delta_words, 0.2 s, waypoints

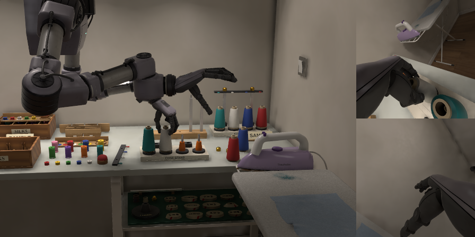R 127 285 1312, 82 57 -10, 58 -81 10, 96, tips 15 -12 123, 26 105 124, 5 106 125, -16 106 122, -40 102 103. L -51 577 1901, 0 100 0, -91 -1 40, 36, tips 15 -20 124, 23 -71 125, 5 -71 125, -12 -43 55, -28 -40 50. Base. Camera 704, 0 26 96, 100 -1 0

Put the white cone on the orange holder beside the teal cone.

R right 0 tipaway 0t500500500i500500500r500500500 L right 5 up 27 away 2 tipaway 0 open 6t500505500i500496500m500496500r500500500l500500500 B500500500
